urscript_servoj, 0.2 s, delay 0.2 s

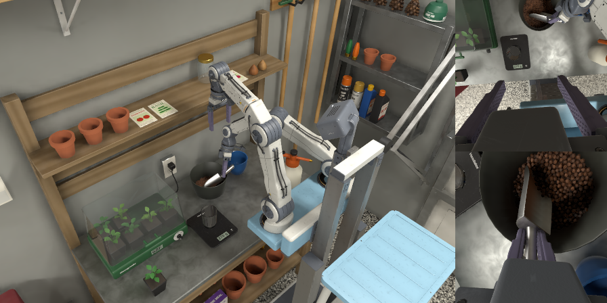R joints -20 58 73 24 53 -51, 757 69 111, -14 30 -94, 80 -53 -29, 17. L joints 0 10 61 0 109 0, 635 185 567, 0 0 -100, 0 -100 0, 80. Torso joints 842. Camera -365 992 1521, 58 -49 -65, -65 -76 0
servoj([-0.3408, 1.0171, 1.2687, 0.4253, 0.9303, -0.8912]) # right
rq_move(201) # right
servoj([-0.0002, 0.1752, 1.0565, -0.0001, 1.9098, 0.0000]) # left
rq_move(0) # left
set_torso([0.842])

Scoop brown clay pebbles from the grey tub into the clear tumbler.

servoj([-0.3765, 1.0186, 1.1805, 0.3696, 1.0665, -0.5788]) # right
rq_move(255) # right
